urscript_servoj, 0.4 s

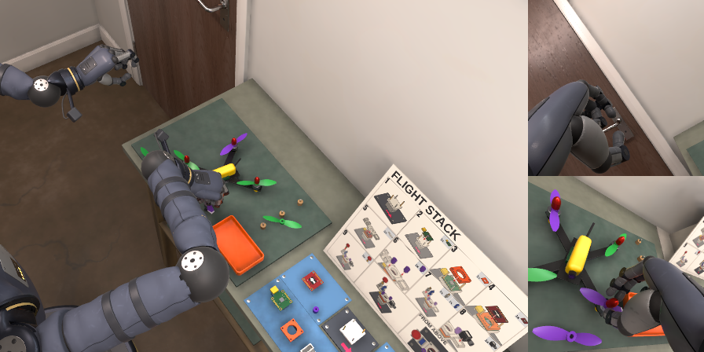R joints 107 20 -111 101 67 -82 110, 568 -67 65, 0 1 -100, 90 -43 0, 16, tips 15 31 124, 24 62 125, 7 62 125, -10 40 66, -21 39 59. L joints 113 73 -121 126 -12 -45 106, 599 272 210, 80 -10 -58, -58 7 -81, 11, tips 17 -28 107, 18 -65 107, 6 -44 74, -10 -40 66, -21 -39 60. Torso joints 612. Camera 176 -637 1246, 39 38 -84, 76 -64 6
servoj([1.8696, 0.3502, -1.9411, 1.7592, 1.1711, -1.4374, 1.9117]) # right
rq_move(212) # right
set_thumb([0.015, 0.031, 0.124]) # right
set_index([0.024, 0.062, 0.125]) # right
set_middle([0.007, 0.062, 0.125]) # right
set_ring([-0.010, 0.040, 0.066]) # right
set_little([-0.021, 0.039, 0.059]) # right
servoj([1.9748, 1.2827, -2.1063, 2.1998, -0.2127, -0.7869, 1.8550]) # left
rq_move(226) # left
set_thumb([0.017, -0.028, 0.107]) # left
set_index([0.018, -0.065, 0.107]) # left
set_middle([0.006, -0.044, 0.074]) # left
set_ring([-0.010, -0.040, 0.066]) # left
set_little([-0.021, -0.039, 0.060]) # left
set_torso([0.612])

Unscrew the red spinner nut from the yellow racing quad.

servoj([1.7961, 0.1152, -1.9037, 1.3696, 1.4638, -1.8379, 2.4671]) # right
set_ring([-0.010, 0.040, 0.065]) # right
set_little([-0.021, 0.039, 0.060]) # right
servoj([1.9755, 1.2818, -2.1064, 2.1998, -0.2115, -0.7866, 1.8533]) # left
rq_move(225) # left
set_index([0.017, -0.065, 0.107]) # left
set_little([-0.021, -0.040, 0.059]) # left
